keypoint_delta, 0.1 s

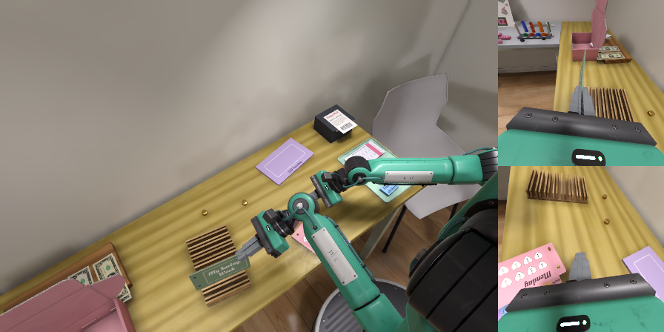R 121 909 528, -76 64 -14, -40 -29 87, 0. L -70 795 309, -80 46 -40, -38 13 91, 2. Base. Camera 983, -5 80 60, 100 6 0

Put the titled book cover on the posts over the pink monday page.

R500500500 L508464519499497500494495508
